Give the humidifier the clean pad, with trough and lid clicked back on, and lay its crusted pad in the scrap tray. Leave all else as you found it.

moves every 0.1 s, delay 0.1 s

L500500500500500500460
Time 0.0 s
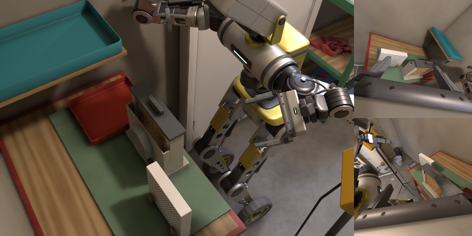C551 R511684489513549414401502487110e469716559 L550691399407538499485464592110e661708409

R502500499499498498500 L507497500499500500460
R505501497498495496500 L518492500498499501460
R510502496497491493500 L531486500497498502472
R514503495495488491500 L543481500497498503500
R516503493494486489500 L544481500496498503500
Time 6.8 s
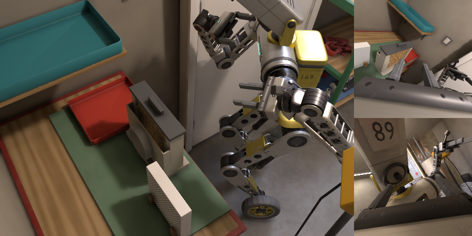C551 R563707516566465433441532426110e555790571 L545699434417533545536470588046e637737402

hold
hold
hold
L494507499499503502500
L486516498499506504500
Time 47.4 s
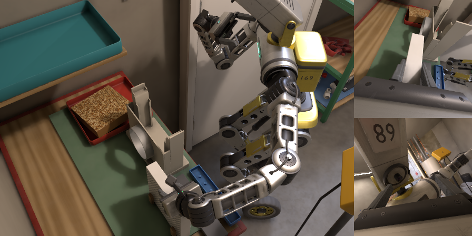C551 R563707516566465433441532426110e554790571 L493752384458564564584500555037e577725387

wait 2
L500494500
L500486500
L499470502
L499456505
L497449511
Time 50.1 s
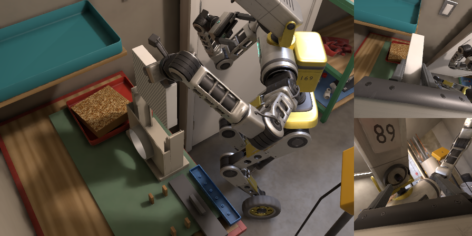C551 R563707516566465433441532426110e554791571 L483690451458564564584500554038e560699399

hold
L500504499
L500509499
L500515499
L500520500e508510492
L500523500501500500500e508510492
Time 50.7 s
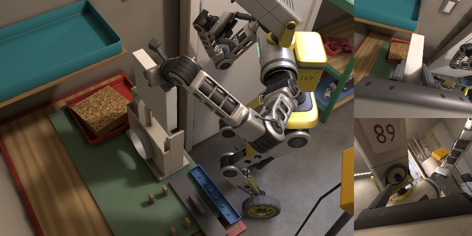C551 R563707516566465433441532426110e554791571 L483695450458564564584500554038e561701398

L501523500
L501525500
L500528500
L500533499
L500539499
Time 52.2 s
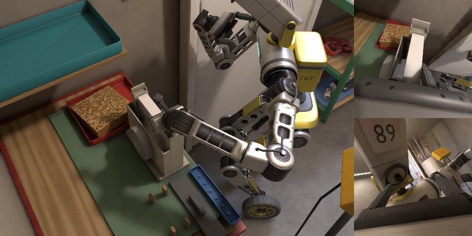C551 R563707516566465433441532426110e554791571 L483746451458564565584500554038e572722388

L500501499
hold
L500500500
hold
hold
hold
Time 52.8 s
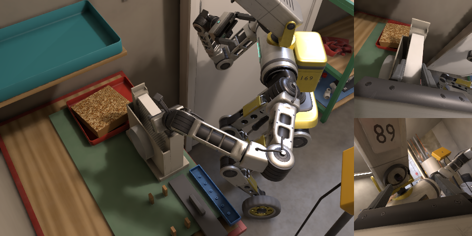C551 R563707516566465433441532426110e554791571 L483746451458564565584500554038e572722388

L500500500500500500524
hold
hold
hold
hold
L501493498
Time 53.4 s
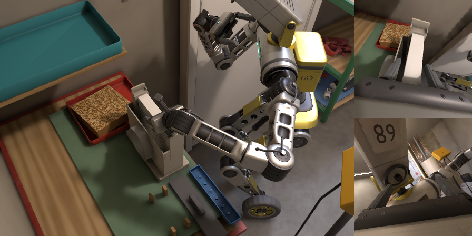C551 R563707516566465433441532426110e554791571 L483746451458564565584500554062e572722388

L502485496
L507477491
L514471485500500500497
L522472477
L529477471500499500500
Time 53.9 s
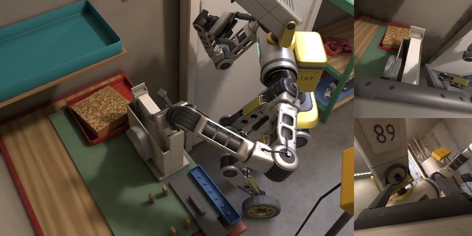C551 R563707516566465433441532426110e554791571 L489734444458564565584500554059e576723387

L534484468
L536490467500500501500
L534499467500500501500
L531508468
L528520471501500500500e529525502
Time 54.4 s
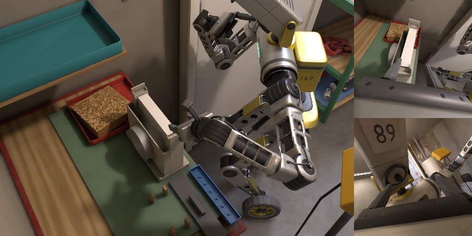C551 R563707516566465433441532426110e554791571 L505729428456563564583501556059e589731386

L526531473e529528505
L525538474501501500500e530527507
L524540476501501501500e531526510
L523542476502500500500e529523511
L522542476e526520512
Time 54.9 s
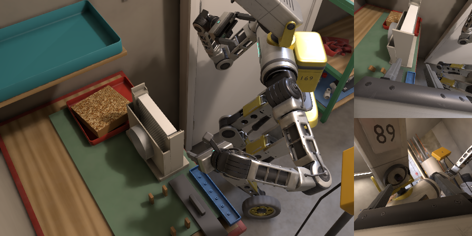C551 R563707516566465433441532426110e554791571 L519747414456561566583501555059e605746389

L523543475501500500500
L523542475501501501500
L523542475501501501500e518515512
L523542475501500500500
L519535480501500500500
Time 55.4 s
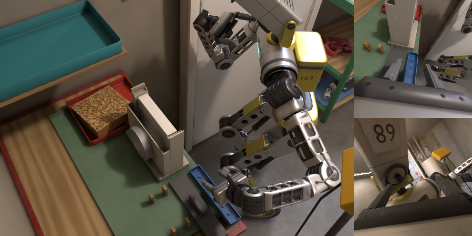C551 R563707516566465433441532426110e554791571 L531770401455558568584500555059e617755395

L514525486501500500500
L508514492
hold
hold
hold
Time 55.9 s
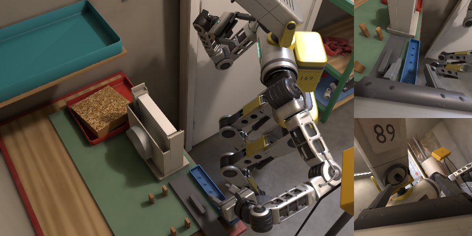C551 R563707516566465433441532426110e554791571 L536780395455557569584500555059e620757398

hold
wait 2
L497504503
L495510506
L493516510e498507502
L492520511e498509503
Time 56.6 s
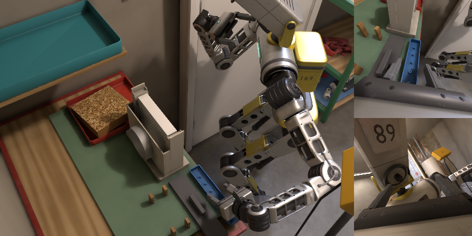C551 R563707516566465433441532426110e554791571 L534783398455557569584500555059e620759398

L493520510
L495517507
L497513504
L499509502
L500505501
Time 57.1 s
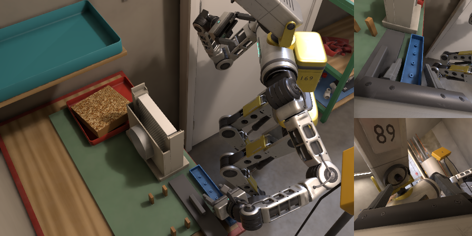C551 R563707516566465433441532426110e554791571 L532791401455557569584500555059e619761399

hold
hold
L500500500500501500477
hold
hold
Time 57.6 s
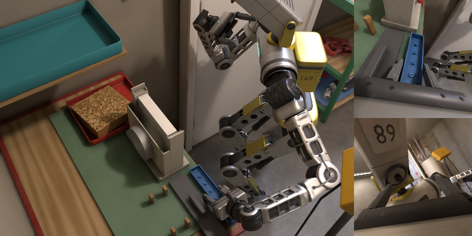C551 R563707516566465433441532426110e554791571 L532792401456557569584500554044e619761399

hold
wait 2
L500494500
L500486500
L498470499500500501500e499495497
L497456499500500501500e496493495
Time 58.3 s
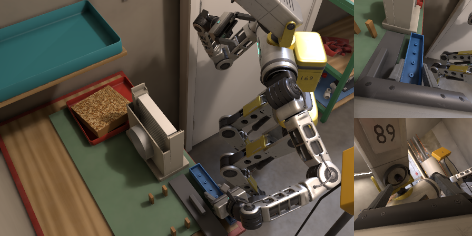C551 R563707516566465433441532426110e554791571 L532788401456557569584500554044e619760398

L496448498500500502500e493490493
L494445497500501502500e490486490
L493444497501501503500e486486489
L492445498501501503500e483487489
L492444497500501503500e481486489
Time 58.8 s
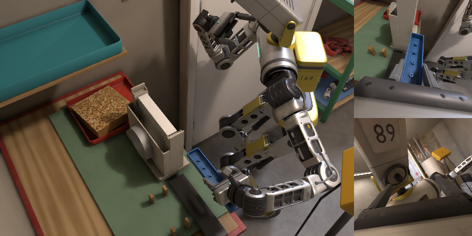C551 R563707516566465433441532426110e554791571 L529759400454555569584503554044e615754394

L492445498500501503500e479482488
L490448500500500503500e480483490
L488453504500500502500
L483462512500500502500
L478473521499500502500
